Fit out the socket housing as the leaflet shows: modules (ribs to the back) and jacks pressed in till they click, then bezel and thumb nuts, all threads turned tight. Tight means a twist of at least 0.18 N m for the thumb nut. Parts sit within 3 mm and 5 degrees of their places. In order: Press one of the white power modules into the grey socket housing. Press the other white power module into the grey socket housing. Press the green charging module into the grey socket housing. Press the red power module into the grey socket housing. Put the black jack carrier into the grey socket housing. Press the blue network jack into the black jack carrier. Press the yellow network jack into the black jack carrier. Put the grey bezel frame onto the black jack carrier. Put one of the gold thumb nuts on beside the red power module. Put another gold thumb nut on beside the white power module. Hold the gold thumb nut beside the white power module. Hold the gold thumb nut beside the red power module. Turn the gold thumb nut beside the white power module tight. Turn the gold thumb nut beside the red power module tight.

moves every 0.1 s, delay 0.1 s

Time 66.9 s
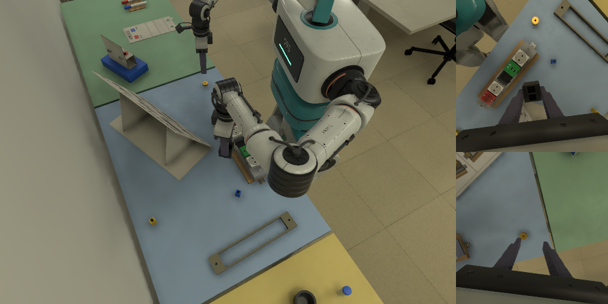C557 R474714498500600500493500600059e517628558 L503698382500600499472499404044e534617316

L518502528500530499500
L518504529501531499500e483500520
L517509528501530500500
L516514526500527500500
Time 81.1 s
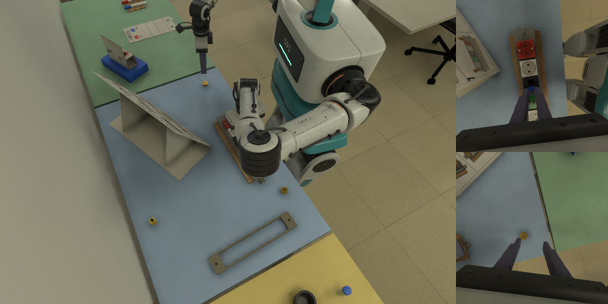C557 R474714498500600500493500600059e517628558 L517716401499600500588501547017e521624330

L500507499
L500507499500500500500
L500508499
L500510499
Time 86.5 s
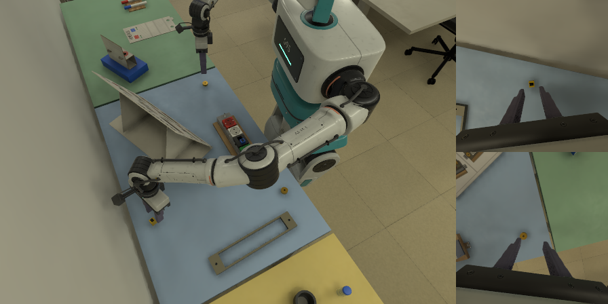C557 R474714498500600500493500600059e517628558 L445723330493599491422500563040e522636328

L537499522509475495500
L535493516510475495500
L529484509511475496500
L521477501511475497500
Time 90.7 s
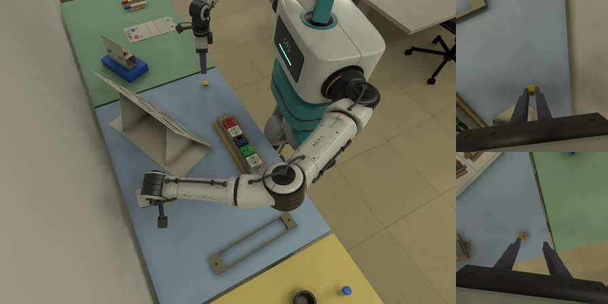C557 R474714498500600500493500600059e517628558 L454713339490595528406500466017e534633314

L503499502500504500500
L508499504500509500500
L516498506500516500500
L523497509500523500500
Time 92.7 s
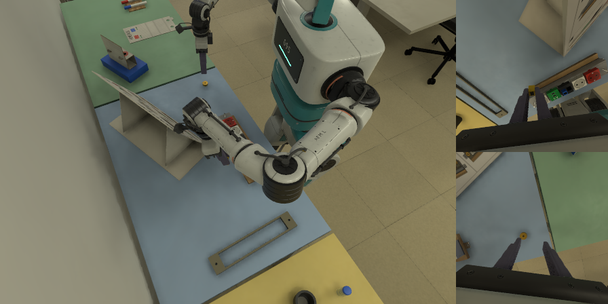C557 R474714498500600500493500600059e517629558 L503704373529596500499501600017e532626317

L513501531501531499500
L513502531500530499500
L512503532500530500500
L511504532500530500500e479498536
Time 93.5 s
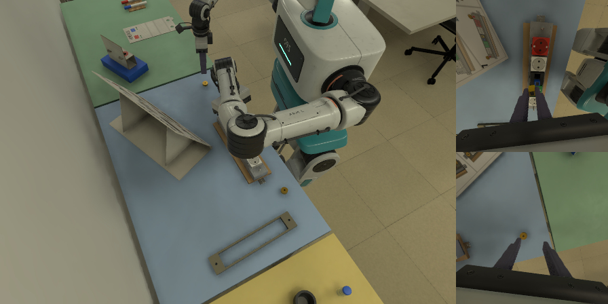C557 R474714498500600500493500600059e517628558 L513706401518596476580500560017e513627345

L502513508501508500500
L500513502
L500510500
L500505500
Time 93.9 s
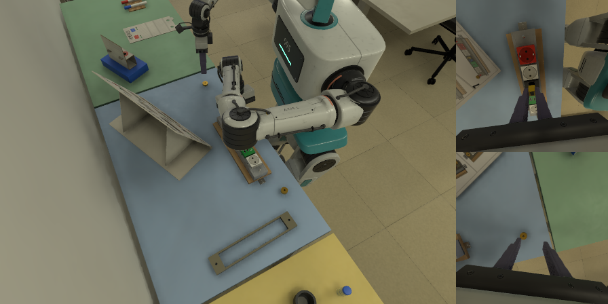C557 R474714498500600500493500600059e517628558 L514712406514596474588499547017e511630350

L500502500
hold
L500500500
L500500500499500500500
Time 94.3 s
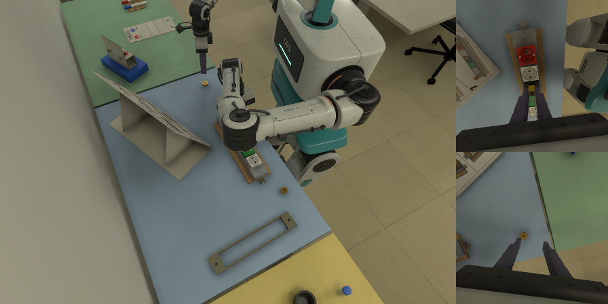C557 R474714498500600500493500600059e517628558 L514713406514596475588499547017e511631350

hold
hold
hold
L500501501
L500502502
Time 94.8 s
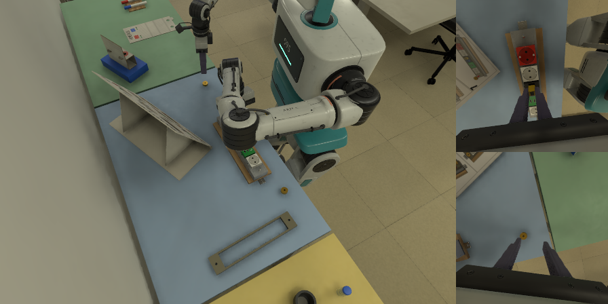C557 R474714498500600500493500600059e517628558 L514713406514595474588500547017e510631351

L500504501
L500505500
L500506500
L500506500
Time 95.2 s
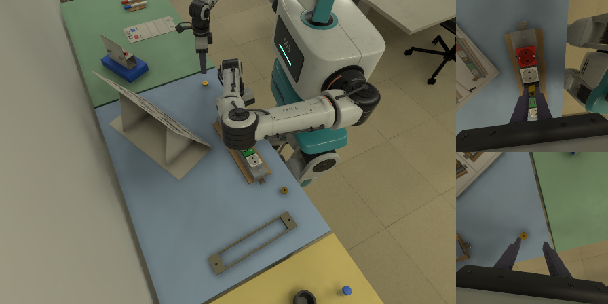C557 R474714498500600500493500600059e517628558 L514715406514595474588500547017e510631351

L500506500
L500508500
L500507500
L500507500
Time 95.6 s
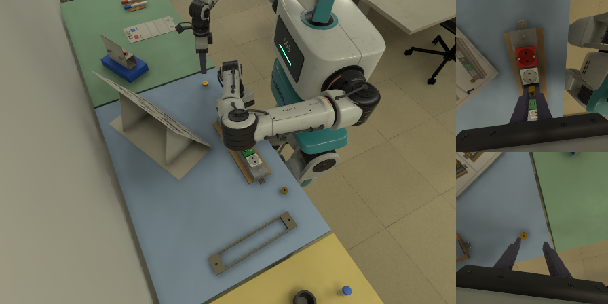C557 R474714498500600500493500600059e517628558 L514717406514595473588500547017e510633352

L500508500
L500510500
L500511500
L500509500
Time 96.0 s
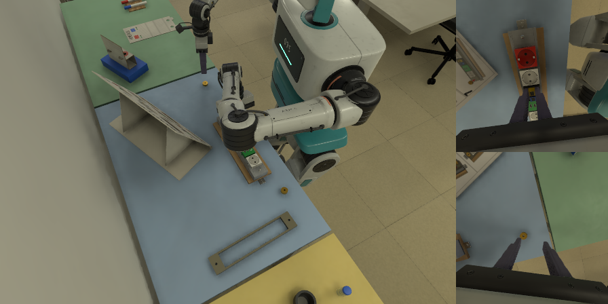C557 R474714498500600500493500600059e517628558 L514718406514595473588500547017e510634352

L500510500
hold
L499500500501500500500
hold
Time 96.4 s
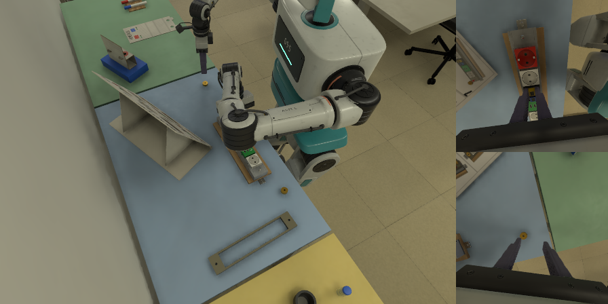C557 R474714498500600500493500600059e517628558 L514718406514595473588500547017e510634352

L500501500
hold
hold
hold
L500501500501500501515
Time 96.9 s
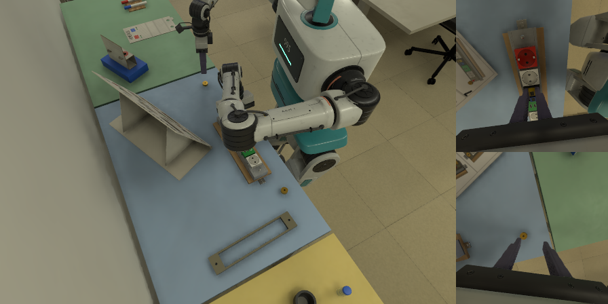C557 R474714498500600500493500600059e517628558 L514718406514595473588500547017e510634352

hold
hold
hold
hold
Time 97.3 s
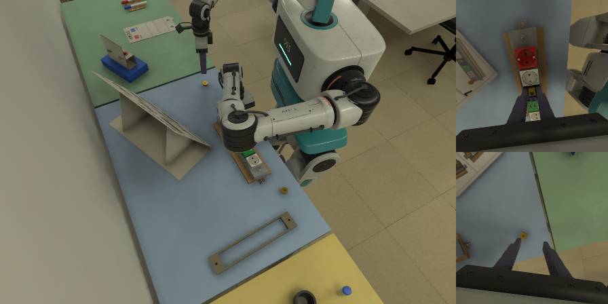C557 R474714498500600500493500600059e517628558 L514718406513596474588500547031e510634352

hold
L500498500
L500492500
L500484499500499500500
L499473495501496500500
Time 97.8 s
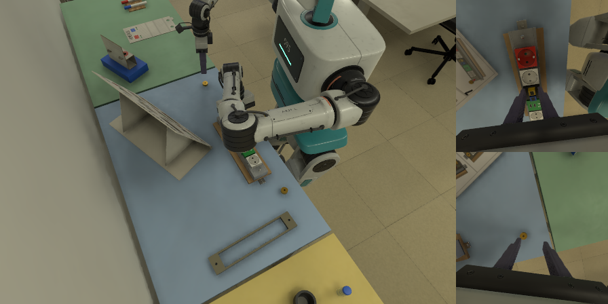C557 R474714498500600500493500600059e517628558 L515717406513596474588500547032e510633351

L497468488503492501500
L494473479506487503500
L491481472508484505500
L490489471510484507500
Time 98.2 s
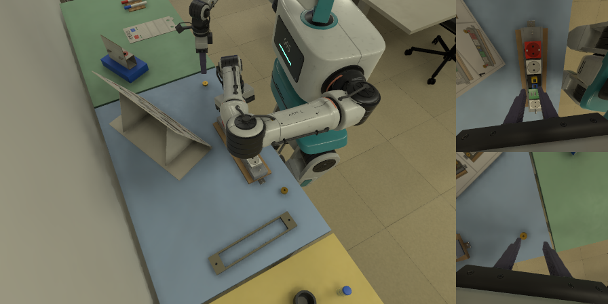C557 R474714498500600500493500600059e517628558 L513705401514597481582500557032e515627340

L490496472510486508500
L489500471508487508500
L490502471506487507500
L493502477504489505500e526499476
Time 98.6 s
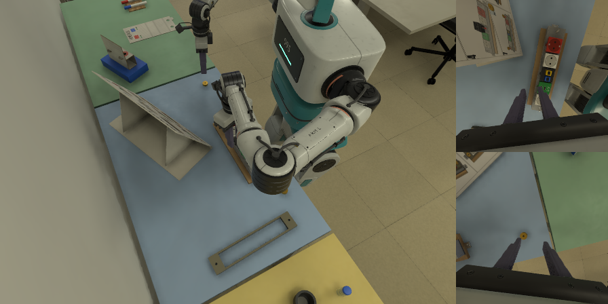C557 R474714498500600500493500600059e517628558 L509702388504600497567499574032e529626319

L495501485502493502500
L497500493500497501500
hold
hold
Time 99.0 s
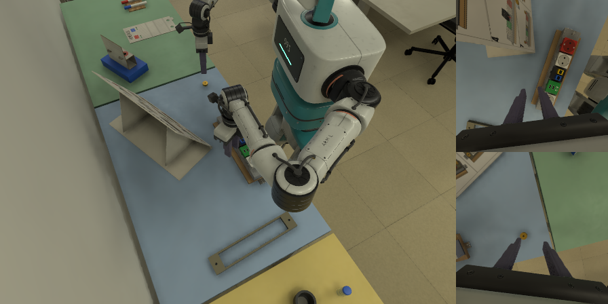C557 R474714498500600500493500600059e517628558 L506703381499600501558499582032e538626312

B498500502
B488500513
B472499530
R502499499 B460498544
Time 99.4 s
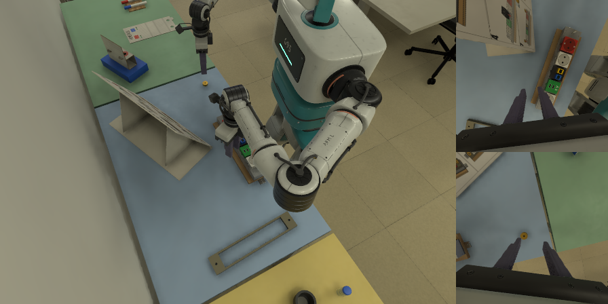C557 R475714497500600500491500600059e517628558 L509703380500600501557499582032e541626312

L503499500 B456498548
R500500500 B461499542
B474500528
hold
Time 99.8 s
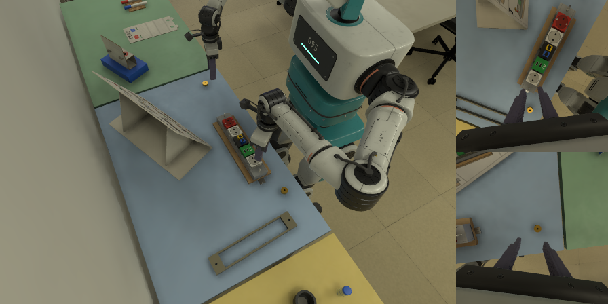C557 R485714488500600500478500598059e517628553 L534703377499600501545500589032e575626313

R498501501
hold
R500500500
hold
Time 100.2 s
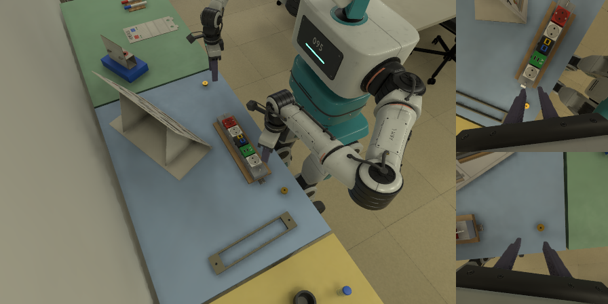C557 R485714487500600500476500597059e518628553 L537703376499600501544500590032e579626314

hold
hold
L499500493500497500540
L498500484500493500540
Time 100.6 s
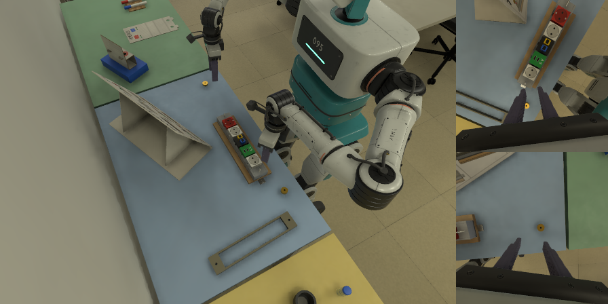C557 R486714487500600500476500597059e517628553 L537703376499600501544500590032e579626314

L495501471500488500540
L493502459500483500540
L492503451500479500519
L491504446500477499500
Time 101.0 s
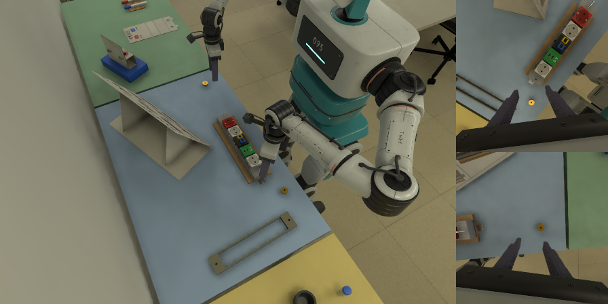C557 R486714487500600500476500597059e518628553 L535703364499600501527500596072e588627310

L490505445499477499500
L490506445499477500500e519500495
L491509446499477500500e515501496
L491514447499478500500e509504498
